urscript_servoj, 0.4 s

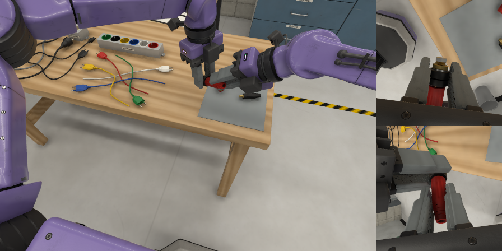R joints 118 32 67 101 -36 -38 -132, 521 56 217, 17 75 -64, 25 -66 -70, 20. L joints 125 26 59 83 102 92 70, 547 98 190, -2 -13 -99, 79 -61 7, 27. Torso joints 673. Camera 120 20 576, 56 16 -81, 28 -96 0
servoj([2.0650, 0.5642, 1.1766, 1.7598, -0.6302, -0.6584, -2.3088]) # right
rq_move(200) # right
servoj([2.1845, 0.4459, 1.0256, 1.4499, 1.7778, 1.6009, 1.2162]) # left
rq_move(181) # left
set_torso([0.673])

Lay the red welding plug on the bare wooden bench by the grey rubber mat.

servoj([2.0656, 0.5629, 1.1763, 1.7598, -0.6304, -0.6577, -2.3076]) # right
rq_move(167) # right
servoj([2.1834, 0.4488, 1.0257, 1.4515, 1.7770, 1.5982, 1.2135]) # left
rq_move(255) # left
